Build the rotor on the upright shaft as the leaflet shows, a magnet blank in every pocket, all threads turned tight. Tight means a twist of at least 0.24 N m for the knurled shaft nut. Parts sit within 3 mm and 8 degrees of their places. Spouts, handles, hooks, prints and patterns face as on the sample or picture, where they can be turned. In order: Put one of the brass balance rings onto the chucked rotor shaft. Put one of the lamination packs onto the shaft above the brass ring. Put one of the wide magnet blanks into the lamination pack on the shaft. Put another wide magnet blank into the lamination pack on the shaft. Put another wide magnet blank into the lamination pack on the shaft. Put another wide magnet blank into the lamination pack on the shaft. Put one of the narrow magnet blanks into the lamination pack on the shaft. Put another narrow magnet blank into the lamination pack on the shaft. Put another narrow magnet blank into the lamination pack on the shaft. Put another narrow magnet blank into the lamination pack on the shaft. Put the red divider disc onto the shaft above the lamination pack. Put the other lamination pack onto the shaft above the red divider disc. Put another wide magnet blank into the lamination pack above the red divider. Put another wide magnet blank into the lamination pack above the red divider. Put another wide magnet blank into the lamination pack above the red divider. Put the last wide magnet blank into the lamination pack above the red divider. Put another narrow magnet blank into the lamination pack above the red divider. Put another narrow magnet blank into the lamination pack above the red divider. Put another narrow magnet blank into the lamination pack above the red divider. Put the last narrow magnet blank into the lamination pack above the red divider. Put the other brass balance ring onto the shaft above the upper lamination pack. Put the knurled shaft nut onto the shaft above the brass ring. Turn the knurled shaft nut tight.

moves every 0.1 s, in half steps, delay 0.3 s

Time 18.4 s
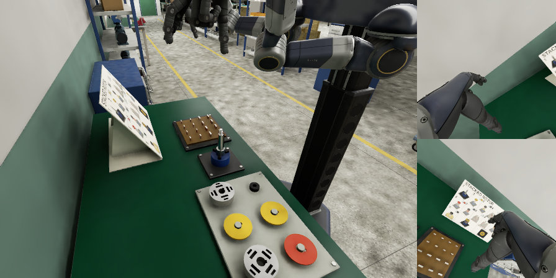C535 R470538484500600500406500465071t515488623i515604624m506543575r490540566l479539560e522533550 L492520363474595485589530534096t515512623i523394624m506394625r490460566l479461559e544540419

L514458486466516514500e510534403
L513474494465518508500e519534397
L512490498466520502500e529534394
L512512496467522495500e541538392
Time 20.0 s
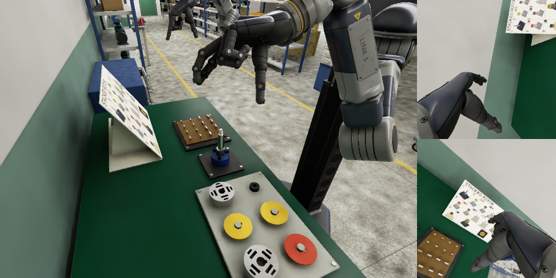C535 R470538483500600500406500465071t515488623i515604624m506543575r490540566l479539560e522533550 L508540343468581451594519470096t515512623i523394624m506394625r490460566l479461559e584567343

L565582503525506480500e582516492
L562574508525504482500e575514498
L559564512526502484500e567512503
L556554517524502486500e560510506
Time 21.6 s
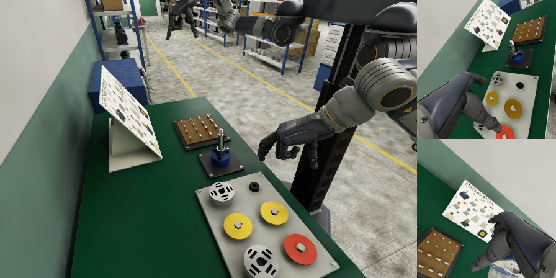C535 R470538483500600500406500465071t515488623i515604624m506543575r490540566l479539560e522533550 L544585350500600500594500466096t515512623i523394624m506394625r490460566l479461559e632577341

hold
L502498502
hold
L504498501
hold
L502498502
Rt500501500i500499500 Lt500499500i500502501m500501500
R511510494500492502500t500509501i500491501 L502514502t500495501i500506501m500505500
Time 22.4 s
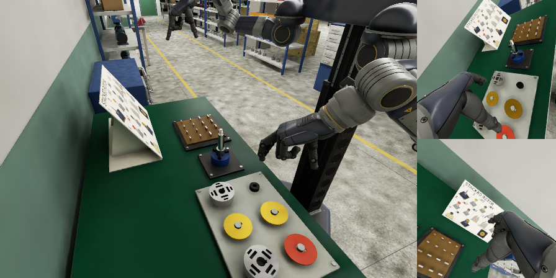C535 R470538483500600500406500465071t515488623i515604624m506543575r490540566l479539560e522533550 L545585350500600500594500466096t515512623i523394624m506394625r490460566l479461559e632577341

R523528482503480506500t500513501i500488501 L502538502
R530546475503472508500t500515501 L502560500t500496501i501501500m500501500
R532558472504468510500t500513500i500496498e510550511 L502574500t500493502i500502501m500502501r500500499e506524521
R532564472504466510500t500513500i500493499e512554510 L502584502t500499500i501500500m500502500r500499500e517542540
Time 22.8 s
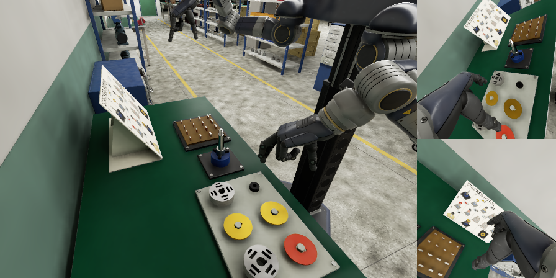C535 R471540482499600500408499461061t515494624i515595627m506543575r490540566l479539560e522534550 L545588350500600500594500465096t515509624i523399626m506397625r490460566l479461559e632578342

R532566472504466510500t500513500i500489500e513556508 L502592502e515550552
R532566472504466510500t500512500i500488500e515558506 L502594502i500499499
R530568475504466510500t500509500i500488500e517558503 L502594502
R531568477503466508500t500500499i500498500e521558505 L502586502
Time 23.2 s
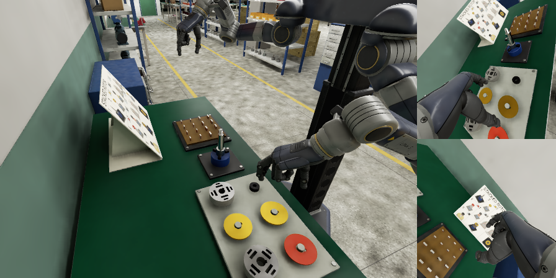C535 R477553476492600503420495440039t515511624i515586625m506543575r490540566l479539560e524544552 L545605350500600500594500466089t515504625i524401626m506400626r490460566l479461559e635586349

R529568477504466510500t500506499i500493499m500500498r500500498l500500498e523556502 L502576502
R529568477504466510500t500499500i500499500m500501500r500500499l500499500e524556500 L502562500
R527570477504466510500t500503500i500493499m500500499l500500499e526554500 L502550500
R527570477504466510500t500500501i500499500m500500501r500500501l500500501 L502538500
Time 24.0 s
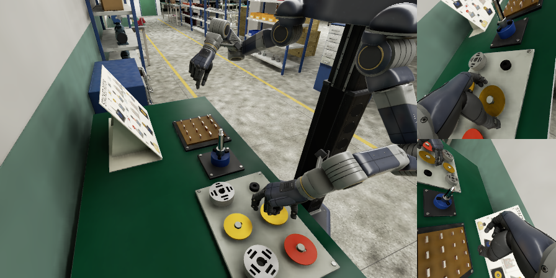C535 R489583465477597501462491408019t515522624i516570625m506543574r490540566l479539559e534569554 L545635350500600500594500466091t515506624i524400625m506400625r490459566l479461559e638599365

R523572482504466510500
R522572484506466509500 L500500500
R520572485506464509500
R518572487504464510500
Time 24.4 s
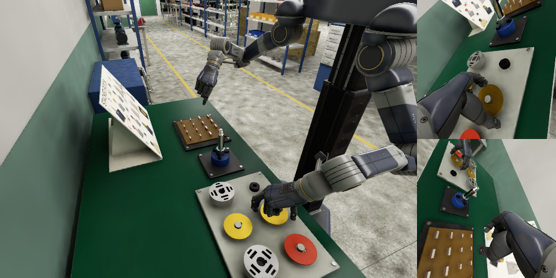C535 R493597461471596497484492402020t515522624i516571625m506543574r490540566l479539560e541578553 L545636350500600500594500466091t515506624i524400625m506400625r490459566l479461559e638600366

R516574489504466510500
R515572491503468508500
R511568494503470508500
R508554497503476508500e501504496
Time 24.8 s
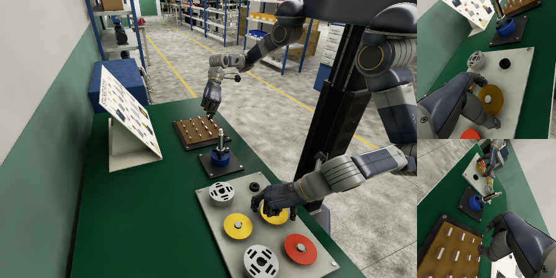C535 R497615457465593491514496401020t515522624i516571625m506543574r490540566l479539560e546584552 L545636350500600500594500466091t515506624i524400625m506400625r490459566l479461559e638600366

R504538499501484506500e500500498
R502520502500492502500
R502508502
hold
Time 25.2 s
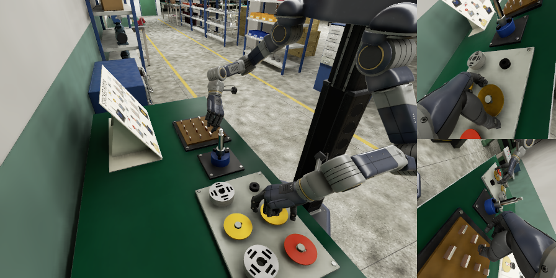C535 R499628456463592487532499405020t515522624i516571625m506543574r490540566l479539560e548586551 L545636350500600500594500466091t515506624i524400625m506400625r490459566l479461559e638600366

hold
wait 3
R502496502
hold
R500498502
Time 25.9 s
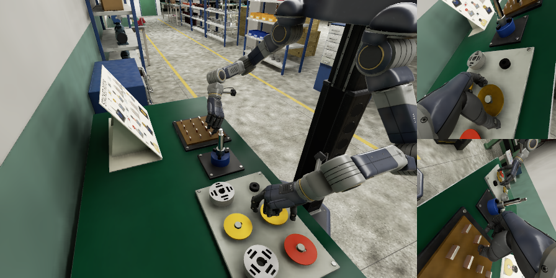C535 R499631455462592486535500406020t515522624i516571625m506543574r490540566l479539560e548587550 L545636350500600500594500466091t515506624i524400625m506400625r490459566l479461559e638600366

hold
hold
R502500502
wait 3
L502498502t500491500i500510500m500508500
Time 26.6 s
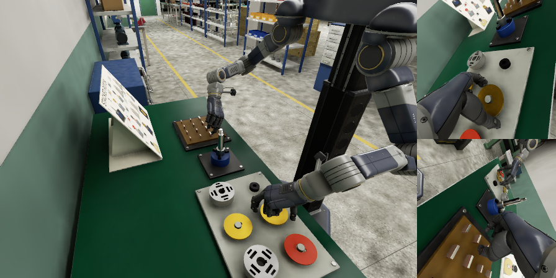C535 R499630456462592486535500406020t515522624i516571625m506543574r490540566l479539560e548586551 L545636350500600500594500466091t515506624i524400625m506400625r490459566l479461559e638600366

Lt500495501i500504501m500502500
Lt500480501i500510501m500509500r500500498l500500498
Lt500496500i500505500m500505500r500501500l500500501
Lt500504499i500498499m500505500l500500501
Lt501487501i499505501m500507500r500500499l501500500
Lt502466498i499514501m500514499r500500497l500500497
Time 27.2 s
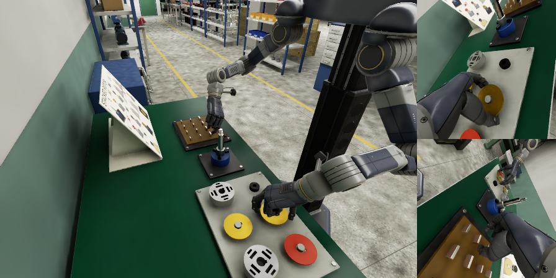C535 R499630456462592486535500406020t515522624i516571625m506543574r490540566l479539560e548586551 L545636350500600500594500466077t515498625i524407626m506405625r490459566l479461559e638600366

L502496500t503451492i499522500m500520497l501500497
L502488500t502454492m500522497r500500497l501500497
L502476502t502454491i498523499m500523496r500500497
L499460506r500500497l500500498
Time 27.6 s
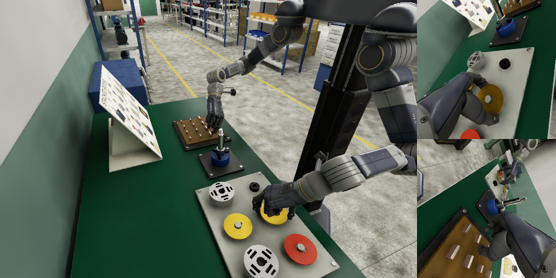C535 R499630456462592486535500406020t515522624i516571625m506543574r490540566l479539560e548586551 L545636350500600500594500466074t516497625i524408626m506408626r490460564l479461558e638600366

L494448515500498500500r500500497l500500498
L481440534500496500500
L470436554500494500500r499499497l500499498
L463438567500494500500
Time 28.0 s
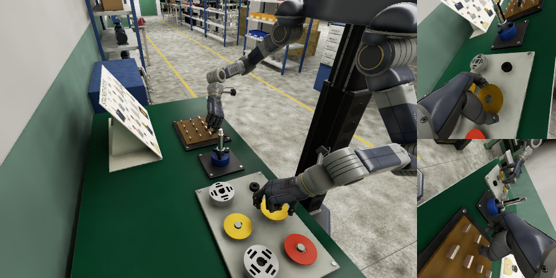C535 R499630456462592486535500406020t515522624i516571625m506543574r490540566l479539560e548586551 L544630351500600500594500466072t515496625i524408626m506408625r491460560l479461555e638599364

L458442574500492500500e456488469
L456448576500492500500r500499499l500499499e448486468
L456452578500492502500e438486472
L456456578502494502500
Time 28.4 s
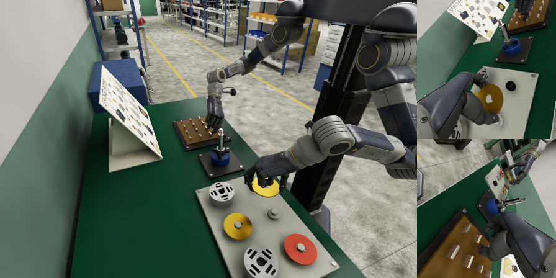C535 R499630456462592486535500406020t515522624i516571625m506543574r490540566l479539560e548586551 L537617363500600500595500470072t515496625i524408626m506408625r490460557l479460552e633597360

L455458581500494500500r500498499l500499499
L455460581500492500500
L455464583500492502500
L453466583500494502500
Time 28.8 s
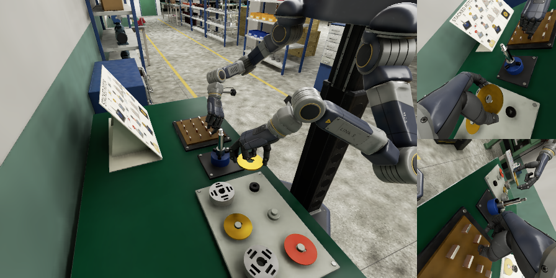C535 R499630456462592486535500406020t515522624i516571625m506543574r490540566l479539560e548586551 L527608379500600500597500475072t515496625i524408626m506408625r490459557l478459552e620594353

L453470583500494500500e401468504
L453476583502492500500e405468514
L456484578502492502500e415474524
L468500560
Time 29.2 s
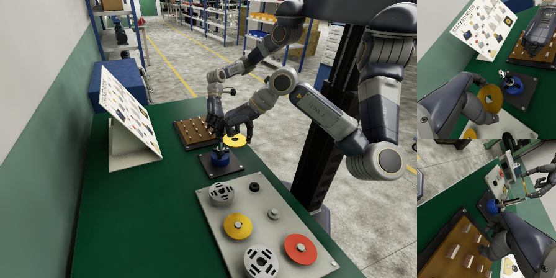C535 R499630456462592486535500406020t515522624i516571625m506543574r490540566l479539560e548586551 L517600397500600500598500480072t515496625i524408626m506408625r490457556l478458551e599589351

L480512540500498502500
L493510519500498500500
hold
hold
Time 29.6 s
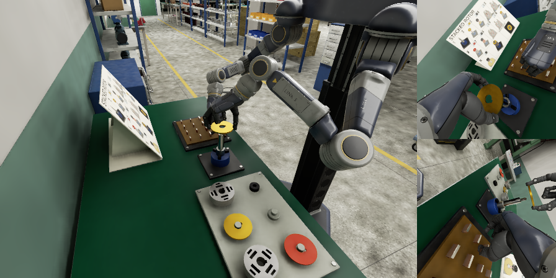C535 R498630456462592486535500406020t515522624i516571625m506543574r490540566l479539560e548587551 L508599412500600500599500484072t515496625i524408626m506408625r490457556l478458551e582584356

L502498498500500502500
hold
hold
hold
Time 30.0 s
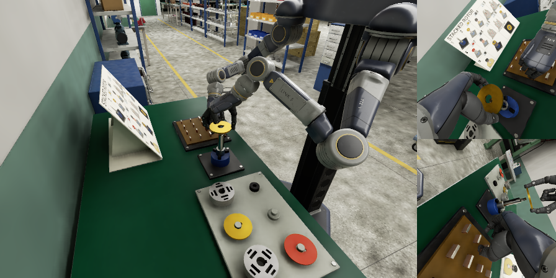C535 R499630456462592486535500406020t515522624i516571625m506543574r490540566l479539560e548587551 L507600414500600500599500485072t515496625i524408626m506408625r490457556l478458551e580584357

hold
hold
L504498499
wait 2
L502498500
hold
L502504500
L504516499
L504524499
L504522499
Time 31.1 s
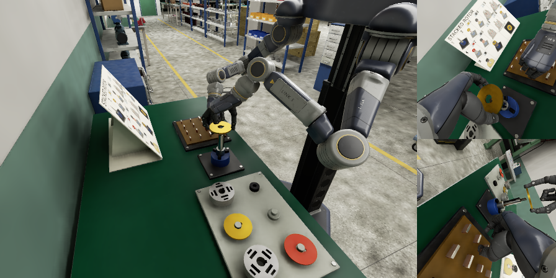C535 R499630456462592486535500406020t515522624i516571625m506543574r490540566l479539560e548587551 L507600413500600500599500485072t515496625i524408626m506408625r490457556l478458551e580584357

L504516499
hold
hold
hold
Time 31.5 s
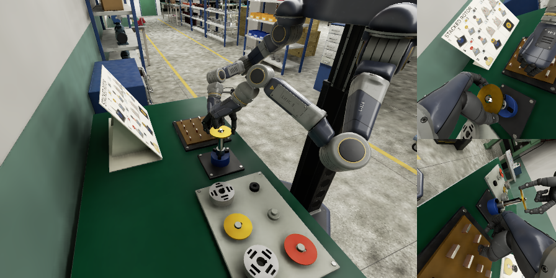C535 R499630456462592486535500406020t515522624i516571625m506543574r490540566l479539560e548587551 L508605413500600500599500485072t515496625i524408626m506408625r490457556l478458551e583587358

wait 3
L504500501502500498500
hold
L502504502
L502506502
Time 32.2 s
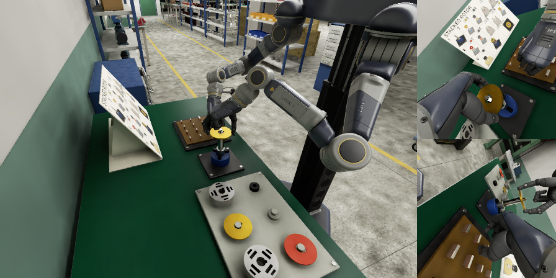C535 R499630456462592486535500406020t515522624i516571625m506543574r490540566l479539560e548587551 L508606413500600501599500485072t515496625i524408626m506408625r490457556l478458551e584587358

L504508499
L504506499
L502504500
hold
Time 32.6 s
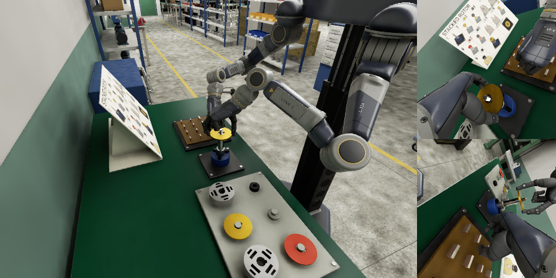C535 R499630456462592486535500406020t515522624i516571625m506543574r490540566l479539560e548587551 L508607414501600501599499485072t515496625i524408626m506408625r490457556l478458551e584588358

hold
hold
L502516500
L502536500
L504546501e523518504
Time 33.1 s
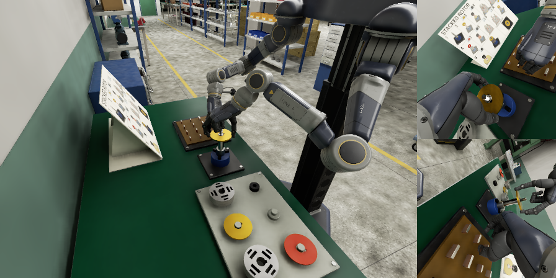C535 R499630456462592486535500406020t515522624i516571625m506543574r490540566l479539560e548587551 L508608414501600501599499485072t515496625i524408626m506408625r490457556l478458551e585589359

L504548499t502465496i498517500m500518498e523516504
L502544500t501488500i499506500m500506500
L502538500t500501500i500499500m500499500
L504520499t500502500i500498500m500498500
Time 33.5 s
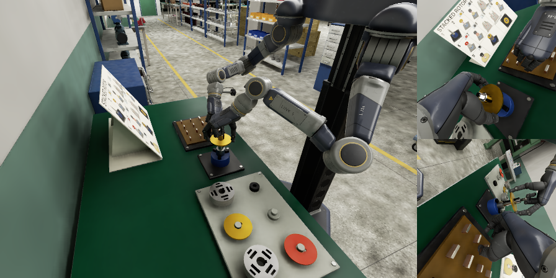C535 R499630456462592486535500406020t515522624i516571625m506543574r490540566l479539560e548587551 L508615414501600501599499485072t515496625i524408626m506408625r490457556l478458551e588591360

Lt500502500i500497500m500497500
Lt500503500i500497500m500496500
L502500500t500506500i500495500m500495500r500500503l501502502
Lt500506500i500497500r500501504l500501503
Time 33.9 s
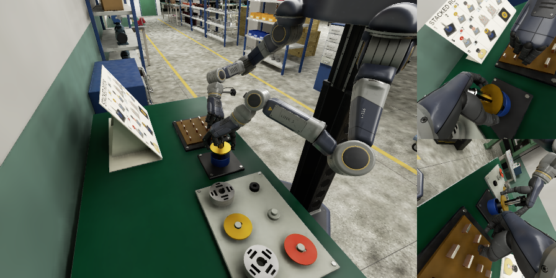C535 R499630456462592486535500406020t515522624i516571625m506543574r490540566l479539560e548586551 L508623414501600501599499485077t515498625i524406626m506406626r490457556l478458551e592595361

L502494502r500502507l501502506
L502470502r500501504l500501504
L502444500i500499500r499499503l500500502
L501422496t500501500r500500502l500500502e464466482
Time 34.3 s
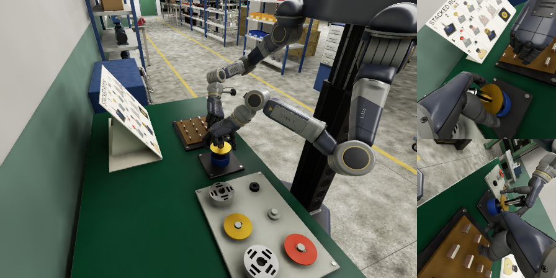C535 R499630456462592486535500406020t515522624i516571625m506543574r490540566l479539560e548587551 L508623414501600501599499485089t515505625i524401626m506400626r490458559l478459553e592595361

L500414488500498500500r500500502e464460478
L500446453500492500500e496476476
L500488417500486500500r500501501l500500501e533496476
L499514399500484500500r500501501e551510479
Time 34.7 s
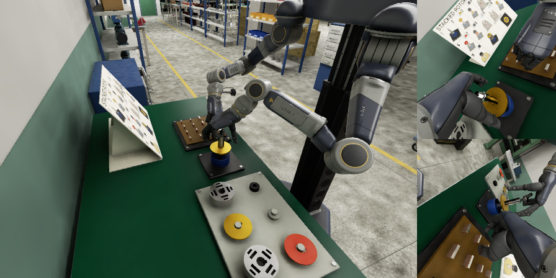C535 R499630456462592486535500406020t515522624i516571625m506543574r490540566l479539560e548587551 L508612413501600501599499485091t515506625i524400626m506400626r490458564l478460557e587590359

L499526399500484500500l501500501e554512485
L500534403498484500500
L501538407498484500500
L499542411500486500500
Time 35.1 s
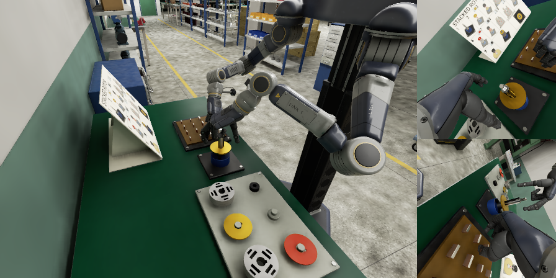C535 R499630456462592485535500406020t515522624i516571625m506543574r490540566l479539560e548587551 L507607399501600501600499494092t515507625i524400626m506400626r490459565l478460559e591588354

L498546415498486500500
L501548433498486500500e527512504
L502546453498488500500e521510505
L502538473
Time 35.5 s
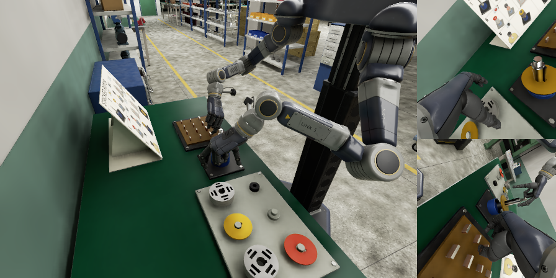C535 R499630456462592486535500406020t515522624i516571625m506543574r490540566l479539560e548586551 L507615378501600501600499505092t515507625i524400626m506400626r490460566l479460559e602592353

L501526492500496500500
L502514500
L502504502
hold
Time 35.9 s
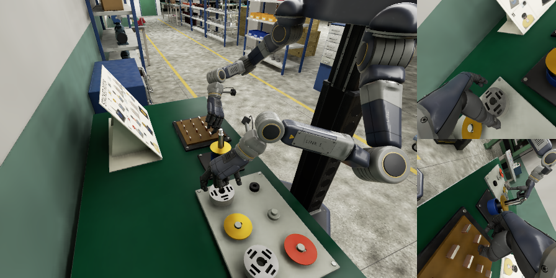C535 R499630456462592486535500406020t515522624i516571625m506543574r490540566l479539560e548586551 L507625367501600500599499513092t515507625i524400626m506400626r490460566l479460559e607594355

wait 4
L500498500
hold
hold
hold
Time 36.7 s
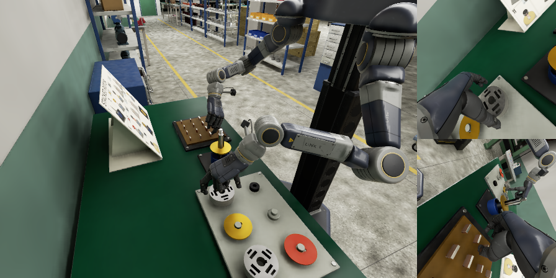C535 R499630456462592486535500406020t515522624i516571625m506543574r490540566l479539560e548586551 L507627366501600500599499514092t515507625i524400626m506400626r490460566l479460559e607595356

L502514502
L502528502500500502500t500497500i500503500m500503500
L502528500t500490500i500511500m500511500
L502520500t500490500i500511500m500511500
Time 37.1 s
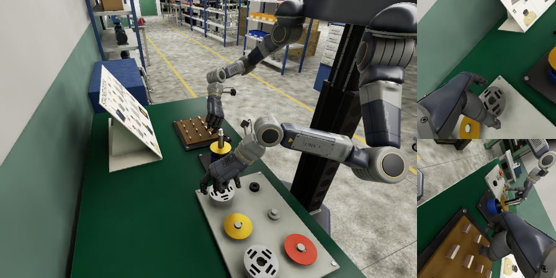C535 R499630456462592486535500406020t515522624i516571625m506543574r490540566l479539560e548586551 L506627366501600500599499514092t515507625i524400626m506400626r490460566l479460559e607595355

Lt500491499i500509499m500510499
Lt500495501i500501500m500503500
Lt501476500i499510501m500511499r500500498l500500498
Lt502458496i498519500m500519497r500500497
